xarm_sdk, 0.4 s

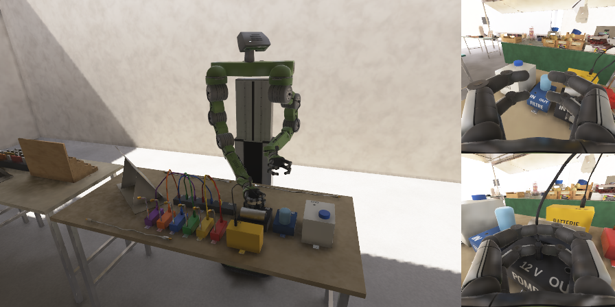R 545 169 88, 87 50 -1, 50 -87 -1, 0, tips 19 -7 130, 18 4 131, -18 12 129, -18 -11 129. L 404 268 216, 91 41 -6, 42 -91 0, 26, tips 19 21 131, 18 -21 131, -18 -21 131, -18 21 131. Base. Camera 1649 408 827, -88 -30 -38, -31 95 -3
right.set_servo_cartesian([544.7, 169.0, 87.9, -129.7, -89.4, -20.3])
right.set_gripper_position(0)
right.move_thumb(18.6, -6.5, 129.8)
right.move_index(18.4, 4.3, 130.7)
right.move_middle(-18.4, 12.4, 129.3)
right.move_ring(-18.4, -11.3, 129.5)
left.set_servo_cartesian([403.7, 268.1, 216.0, 176.4, -86.4, 28.1])
left.set_gripper_position(174)
left.move_thumb(18.6, 21.1, 130.7)
left.move_index(18.4, -20.7, 130.8)
left.move_middle(-18.4, -20.8, 131.1)
left.move_ring(-18.4, 21.1, 131.0)
base.move(0.0, 0.0, 0.0)

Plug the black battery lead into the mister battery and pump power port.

right.set_servo_cartesian([542.8, 167.7, 78.0, -168.9, -88.7, 19.0])
right.move_thumb(18.5, -1.5, 124.8)
right.move_index(18.4, -5.7, 121.7)
right.move_middle(-18.4, -0.6, 122.3)
right.move_ring(-18.4, 1.6, 122.5)
left.set_servo_cartesian([405.5, 268.7, 215.4, 177.0, -86.2, 27.6])
left.set_gripper_position(173)
left.move_thumb(18.6, 21.2, 130.6)
left.move_index(18.4, -20.0, 130.8)
left.move_ring(-18.4, 21.2, 130.9)
base.move(0.2, 0.0, 0.0)
